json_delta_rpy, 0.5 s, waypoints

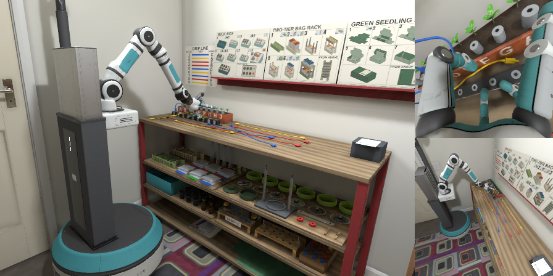R 731 -14 848, 83 12 -55, -54 -9 -83, 60, tips 0 -31 133, 112 -36 130, 22 35 131, -23 34 133, -112 -37 129. Base. Camera -622 -1312 1173, 71 65 -27, 68 -74 2

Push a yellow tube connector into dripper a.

{"arm": {"position": {"x": 1.5, "y": -0.2, "z": -2.7}, "rotation": {"roll": 0.3, "pitch": -0.5, "yaw": 0.3}, "grip": 0.32, "thumb": {"thumb_x": 0.0, "thumb_y": -0.4, "thumb_z": 0.0}, "index": {"index_x": 1.5, "index_y": -0.6, "index_z": -0.8}, "middle": {"middle_x": -0.1, "middle_y": -6.0, "middle_z": 5.2}, "ring": {"ring_x": 4.0, "ring_y": -7.1, "ring_z": -0.8}, "little": {"little_x": 0.1, "little_y": -0.1, "little_z": 0.1}}, "base": {"forward": 0.1, "left": -0.1, "turn_left": 0.0}}
